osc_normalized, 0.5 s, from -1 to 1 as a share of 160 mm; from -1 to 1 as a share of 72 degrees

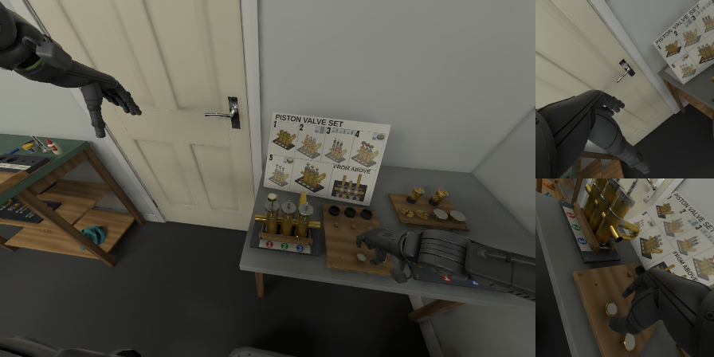R 418 -222 47, 0 0 -100, 86 52 0, 24, tips 13 14 104, 13 65 105, 6 37 62, -8 34 55, -18 33 50. L 445 368 386, 0 0 -100, -100 0 0, 81, tips 13 10 103, 18 -89 104, 3 -90 105, -11 -90 102, -24 -88 86. Base. Camera 134 13 562, 72 11 -68, 15 -99 0

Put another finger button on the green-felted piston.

[0.003, 0.006, -0.028, 0.000, 0.000, 0.000, 0.39, 0.000, 0.000, 0.000, 0.000, 0.000, 0.000, 0.000, 0.000, 0.000, 0.000, 0.000, 0.000, 0.000, 0.000, 0.000, 0.000, 0.000, 0.000, 0.000, 0.000, 0.000, -1.00, 0.000, 0.000, 0.000, 0.000, 0.000, 0.000, 0.000, 0.000, 0.000, 0.000, 0.000, 0.000, 0.000, 0.000, 0.000, 0.000, 0.000, 0.000]
